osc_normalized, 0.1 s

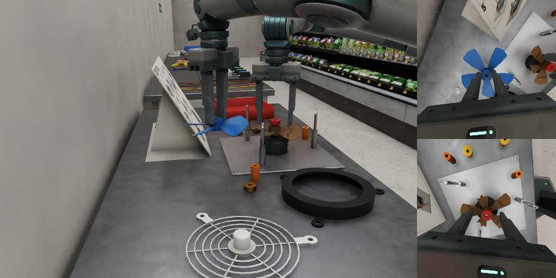R 571 -13 920, 0 0 -100, -100 3 0, 76. L 694 182 975, 0 0 -100, -45 -89 0, 33. Camera 469 959 1189, 29 -90 -32, -96 -29 -3

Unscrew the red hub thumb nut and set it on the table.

[0.000, 0.000, 0.000, -0.001, -0.002, -0.351, -0.19, 0.000, 0.000, 0.000, 0.000, 0.000, 0.000, 0.65]
